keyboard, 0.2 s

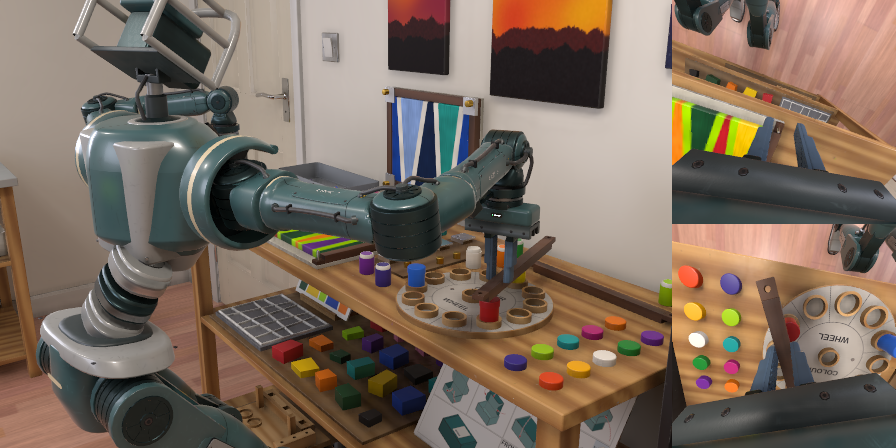R 262 437 1128, 0 100 -1, -82 1 57, 19. L -269 417 1690, 0 100 0, -65 0 76, 30. Base. Camera 541, -1 29 96, 100 3 0

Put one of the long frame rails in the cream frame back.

R> a35 w47 q6 x19
